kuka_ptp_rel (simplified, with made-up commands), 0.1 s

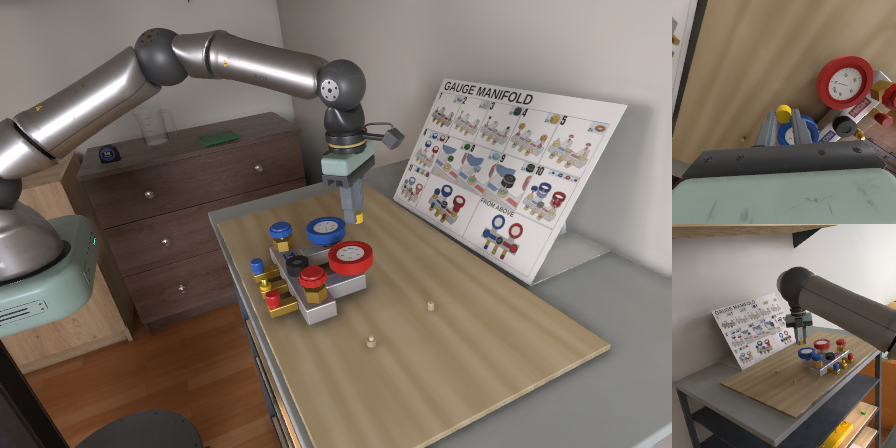R joints -10 64 -66 73 58 77 -2, 624 -246 104, 0 0 -100, -79 -61 0, 21. Torso joints 506. Camera 349 -864 439, 32 83 -46, 91 -41 -11

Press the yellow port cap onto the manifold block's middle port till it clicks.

PTP_REL {A1 -1.33, A2 -2.06, A3 -0.56, A4 4.84, A5 -0.85, A6 -1.49, A7 -2.67}
GRIP(10.9)
